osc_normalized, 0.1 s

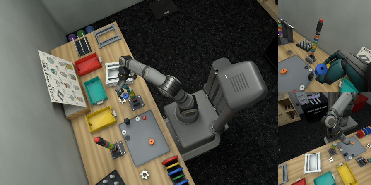R 361 -210 1081, -8 40 -91, 98 20 0, 21, tips 13 16 105, 13 62 105, 6 38 53. Base. Camera 290 330 2268, -1 -40 -92, -91 38 -16

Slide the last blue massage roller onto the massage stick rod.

[-0.031, -0.061, 0.065, 0.007, -0.010, -0.147, 0.87, 0.000, 0.000, 0.000, 0.000, 0.000, 0.000, 0.000, 0.000, 0.000, 0.000, 0.000, 0.000]
